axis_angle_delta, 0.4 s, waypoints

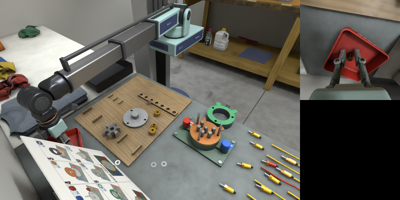R 238 -943 25, 0 0 -100, 98 21 0, 25. Camera 762 -977 581, -53 51 -68, 73 68 -6

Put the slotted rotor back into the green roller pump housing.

position: 0.4 2.5 5.2; rotation: -0.01 0.00 1.00 6.2; gripper: 3.7
